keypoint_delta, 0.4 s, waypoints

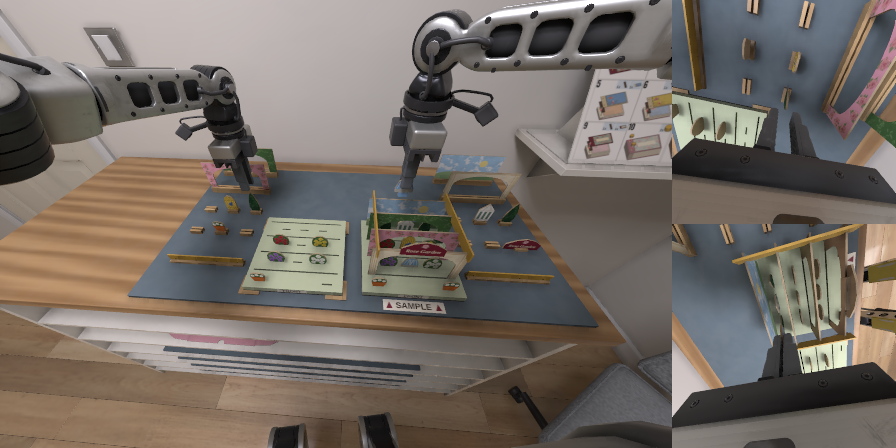R 136 253 361, 0 100 0, -7 0 -100, 2. L -220 326 458, 1 100 -1, 7 1 100, 18. Base. Head -6 46. Camera 1300, 0 72 70, 100 0 0

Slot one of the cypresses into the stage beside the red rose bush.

R361526450497499496498499505 L500510503498500502498500502 B500500500
